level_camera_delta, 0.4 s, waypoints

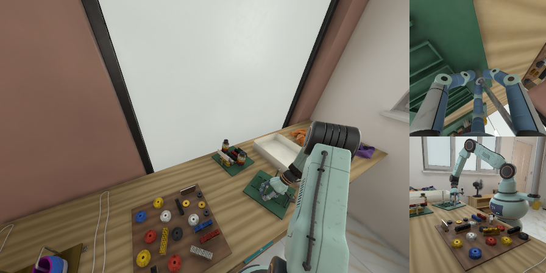R 346 740 443, -49 87 -4, -87 -48 8, 18, tips 0 -14 145, 15 10 147, -16 11 147. Base. Camera 780, 0 58 81, 100 0 0

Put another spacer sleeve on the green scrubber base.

R499475500500500493507t500495501i503502500m498502500 B500500500
